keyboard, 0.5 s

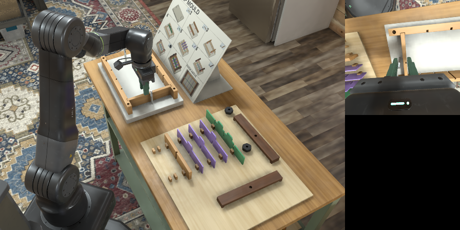R -112 977 1004, 0 100 0, -42 0 91, 25. Base. Camera 1084, 0 75 67, 100 1 0

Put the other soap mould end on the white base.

> d48 r27 s99 e38 z7
